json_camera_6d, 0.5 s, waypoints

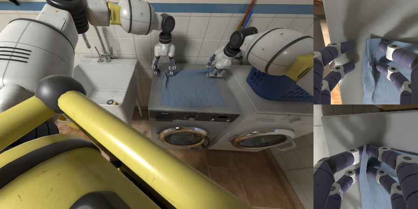R 452 -273 867, 3 21 98, -5 98 -20, 0, tips 29 -8 235, 29 13 235, -29 12 235, -29 -11 235. L 58 -276 889, 0 63 78, 100 5 -4, 58, tips 30 42 235, 29 -41 235, -29 -41 235, -29 42 235. Camera 1395, 0 -63 -78
{"right": {"position": [0.452, -0.273, 0.867], "rotation": [0.998, 0.045, -0.039, -0.052, 0.978, -0.204], "gripper": 0.000, "thumb": [0.029, -0.008, 0.235], "index": [0.029, 0.013, 0.235], "middle": [-0.029, 0.012, 0.235], "ring": [-0.029, -0.011, 0.235]}, "left": {"position": [0.058, -0.276, 0.889], "rotation": [0.062, -0.777, 0.627, 0.998, 0.045, -0.043], "gripper": 0.058, "thumb": [0.030, 0.042, 0.235], "index": [0.029, -0.041, 0.235], "middle": [-0.029, -0.041, 0.235], "ring": [-0.029, 0.042, 0.235]}}

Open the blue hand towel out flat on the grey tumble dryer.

{"right": {"position": [0.453, -0.273, 0.867], "rotation": [0.998, 0.046, -0.041, -0.054, 0.978, -0.202], "gripper": 0.000, "thumb": [0.029, 0.019, 0.220], "index": [0.029, -0.025, 0.214], "middle": [-0.029, -0.026, 0.214], "ring": [-0.029, 0.027, 0.214]}, "left": {"position": [0.050, -0.276, 0.891], "rotation": [0.061, -0.777, 0.626, 0.998, 0.049, -0.038], "gripper": 0.055, "thumb": [0.030, 0.040, 0.234], "index": [0.029, -0.041, 0.235], "middle": [-0.029, -0.041, 0.235], "ring": [-0.029, 0.039, 0.234]}}
